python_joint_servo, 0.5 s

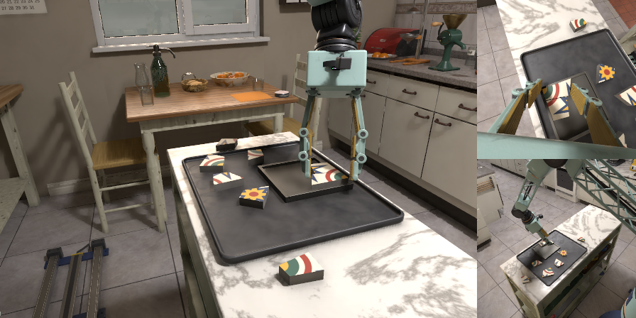R joints -11 56 90 -26 55 -32, 806 24 53, -22 -40 -89, -88 48 0, 81. Torso joints 220. Camera 435 -531 365, 27 88 -40, 95 -31 -4
arm.servo_j([-0.187, 0.972, 1.571, -0.447, 0.962, -0.557])
arm.gripper.move(0.081)
torso.move(0.220)

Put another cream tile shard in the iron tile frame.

arm.servo_j([-0.117, 0.910, 1.601, -0.234, 0.934, -0.510])
arm.gripper.move(0.060)
